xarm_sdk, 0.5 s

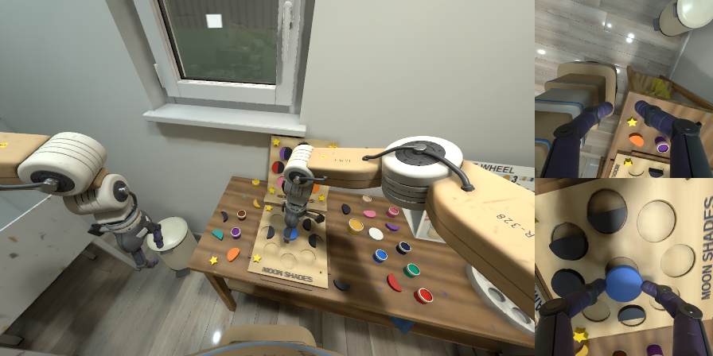R 425 -79 55, 0 0 -100, -90 43 0, 42, tips 0 -30 146, 0 29 146. L 308 301 146, 0 0 -100, 99 13 0, 27, tips 0 22 146, 0 -21 147. Base. Camera 101 3 622, 72 1 -69, 1 -100 0
right.set_servo_cartesian([425.0, -79.3, 55.4, -180.0, -0.1, -115.5])
right.set_gripper_position(286)
right.move_thumb(0.0, -29.9, 145.6)
right.move_index(0.0, 29.2, 146.2)
left.set_servo_cartesian([308.4, 301.5, 146.5, -179.9, 0.1, 97.3])
left.set_gripper_position(179)
left.move_thumb(0.0, 21.8, 146.3)
left.move_index(0.0, -21.3, 147.2)
base.move(0.0, 0.0, 0.0)

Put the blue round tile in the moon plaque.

right.set_servo_cartesian([424.2, -82.8, 55.6, -180.0, -0.1, -115.5])
right.set_gripper_position(186)
right.move_thumb(0.0, -21.6, 143.6)
right.move_index(0.0, 16.9, 143.1)
left.set_servo_cartesian([308.4, 301.4, 146.5, -179.9, -0.1, 97.3])
left.set_gripper_position(181)
left.move_thumb(0.0, 22.2, 146.3)
left.move_index(0.0, -22.3, 147.8)
base.move(0.0, 0.1, 0.0)
